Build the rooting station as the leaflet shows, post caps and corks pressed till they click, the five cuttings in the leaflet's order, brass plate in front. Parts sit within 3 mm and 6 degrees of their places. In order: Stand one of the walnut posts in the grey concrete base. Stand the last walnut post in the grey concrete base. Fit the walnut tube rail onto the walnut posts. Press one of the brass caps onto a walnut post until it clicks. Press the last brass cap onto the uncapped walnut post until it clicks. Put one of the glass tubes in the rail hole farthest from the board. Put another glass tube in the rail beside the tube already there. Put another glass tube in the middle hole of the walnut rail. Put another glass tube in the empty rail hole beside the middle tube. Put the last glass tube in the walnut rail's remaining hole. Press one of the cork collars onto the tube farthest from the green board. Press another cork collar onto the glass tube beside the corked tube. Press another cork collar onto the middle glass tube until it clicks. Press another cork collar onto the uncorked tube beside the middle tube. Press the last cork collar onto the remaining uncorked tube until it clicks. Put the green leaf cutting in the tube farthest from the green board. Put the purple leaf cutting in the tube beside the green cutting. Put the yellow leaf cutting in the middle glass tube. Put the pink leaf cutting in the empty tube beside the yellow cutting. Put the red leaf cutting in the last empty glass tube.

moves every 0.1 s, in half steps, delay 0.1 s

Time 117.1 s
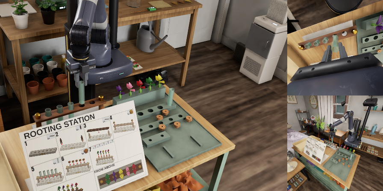C535 R453707552498600502584500554024e457608624

R500516500500500502500
R498518500
R498526500
R500534502
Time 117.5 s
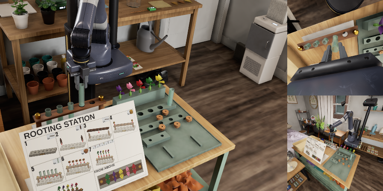C535 R453710552497600502584501554024e457609622

R500542502
R498548502
R498548502
R498544502
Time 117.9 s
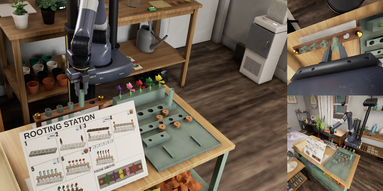C535 R453720552497600502584501554024e457611618

R500538500
R500534502
R500526502
R498518502
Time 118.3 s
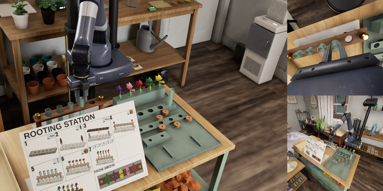C535 R453728552497600502584501554024e457614613

R498508502
hold
hold
R498502502502500502515
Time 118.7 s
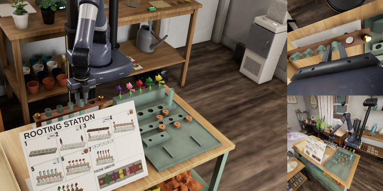C535 R453731552498600501584501554024e457615611

hold
hold
hold
R500490500
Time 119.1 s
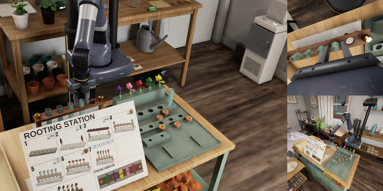C535 R452731552497600502584501554039e457615611

R500474500
R502456502
R505440503
R511434506
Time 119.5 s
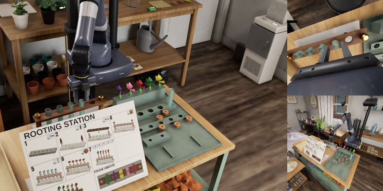C535 R453726552497600502584501554039e457613614

R524436509
R543444514
R562454521500500498500
R577466527
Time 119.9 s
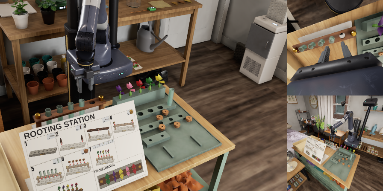C535 R458713554497600502584502554039e459609623

R590478531
R598488534
R600498534500500498500
R600504534
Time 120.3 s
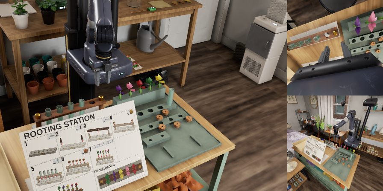C535 R477707560497600502584501554039e464607630

R600508534
R598512534500502498500
R598512534
R598512536500500498500
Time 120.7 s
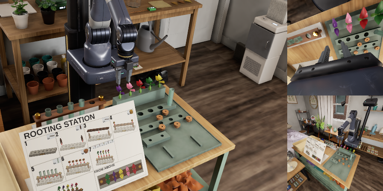C535 R498709567498600501584501554039e470607631

R598512534
R598512534499500496500
R598514534
R598514534
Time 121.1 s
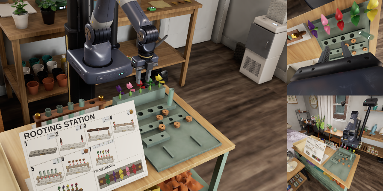C535 R520712575498600500584501554039e478608631

R596516534500500498500
R592518531
R583520528
R566520522500500498500
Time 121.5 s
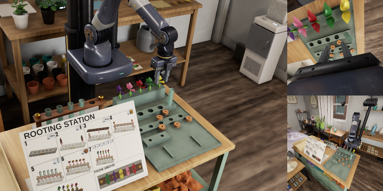C535 R541715582499600500584501554039e489612629

R551522519
R532524511
R513524506
R502518502
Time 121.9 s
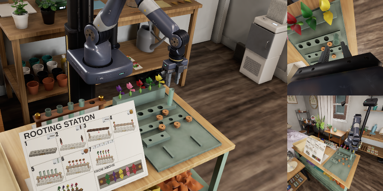C535 R553720586499600500584501554039e497616628

R498508500
hold
hold
hold
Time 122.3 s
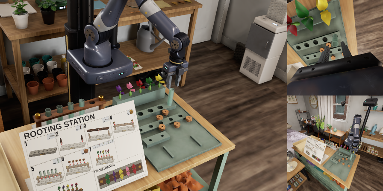C535 R553723586500600500584500554039e498617627

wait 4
R496508503
R496520503
R498528500
R498528500498500500500
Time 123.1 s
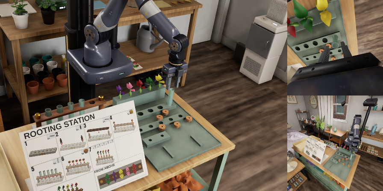C535 R553726586500600500584500554039e499617627

R498524500
R498516500
R498508500
hold
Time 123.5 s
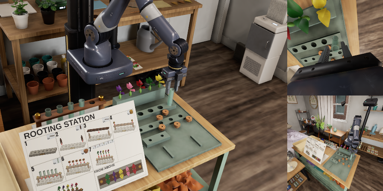C535 R553730586499600499584501554039e501619625

hold
hold
R498498500500500500461
hold
hold
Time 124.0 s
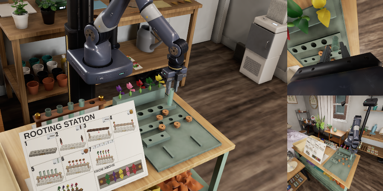C535 R553731586499600499584501554028e501619625

hold
hold
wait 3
R498482500
R498462500
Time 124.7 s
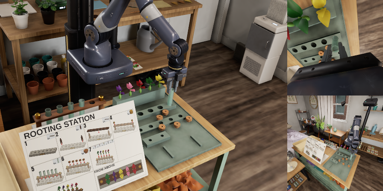C535 R553730586499600499584501554024e501619625

R496440501
R490424500
R477418493
R460424488
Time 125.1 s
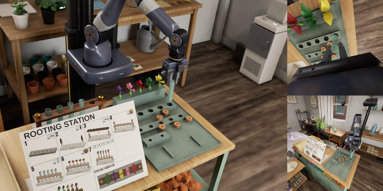C535 R552717586500600499584501554024e496615629

R438430481502498500500
R420438478
R407448474
R402458470
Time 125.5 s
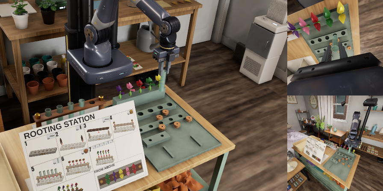C535 R538703582500600500584500554024e485609633

R398468469
R394474467
R394480467500500502500
R394482467
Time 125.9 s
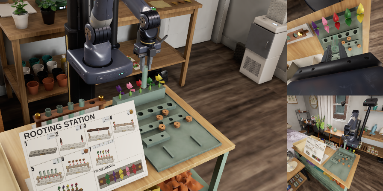C535 R516696575500600500584500554024e473606638

R392482468
R392484468502500502500
R394488467
R394494465
